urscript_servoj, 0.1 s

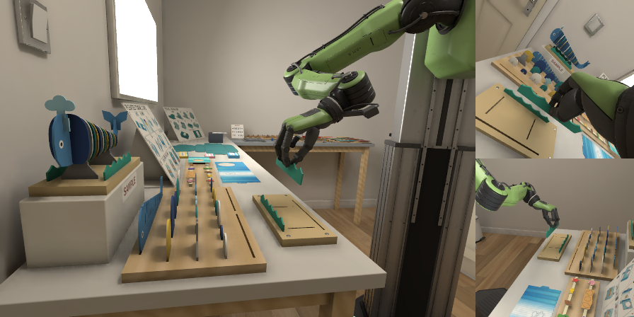R joints -31 58 127 -97 95, 296 -469 136, -6 -25 -97, 41 -89 20, 0, tips 15 41 123, 21 55 125, 3 55 124, -10 40 66. Torso joints 790. Base. Camera 904 -457 250, -96 -22 -18, -23 97 3
servoj([-0.5426, 1.0167, 2.2205, -1.6959, 1.6561])
rq_move(255)
set_thumb([0.015, 0.041, 0.123])
set_index([0.021, 0.055, 0.125])
set_middle([0.003, 0.055, 0.124])
set_ring([-0.010, 0.040, 0.066])
set_torso([0.790])
set_base([0.000, 0.000, 0.0000])

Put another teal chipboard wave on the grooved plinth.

servoj([-0.4613, 0.9504, 2.3357, -1.8453, 1.5566])
set_thumb([0.015, 0.050, 0.120])
set_index([0.021, 0.051, 0.123])
set_middle([0.004, 0.051, 0.122])
set_base([0.000, 0.000, 0.0001])
